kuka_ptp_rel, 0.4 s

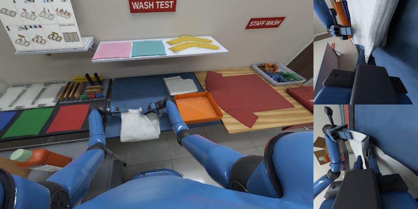R joints -7 29 57 65 -89 -18, 575 52 829, -12 90 -42, 32 -37 -87, 23. L joints 19 27 63 66 -96 154, 606 182 839, 19 -89 -41, 31 45 -84, 9. Torso joints 613. Base. Head -6 52. Camera 105 -8 1532, 61 -7 -79, -11 -99 0

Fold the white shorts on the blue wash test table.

R: PTP_REL {A1 0.02, A2 0.16, A3 0.02, A4 0.07, A5 -0.24, A6 0.02}
R: GRIP(24.0)
L: PTP_REL {A1 0.01, A2 -0.02, A3 0.05, A4 0.01, A5 -0.01, A6 0.01}
L: GRIP(5.3)
